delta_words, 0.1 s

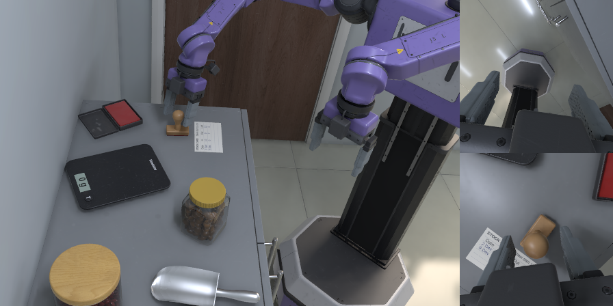R -47 823 1049, -16 97 -20, -79 0 61, 61. L 297 661 755, 0 100 0, -75 0 67, 94. Camera 884, 8 67 74, 99 -11 0

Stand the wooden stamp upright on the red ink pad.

R down 4 near 1 L right 0
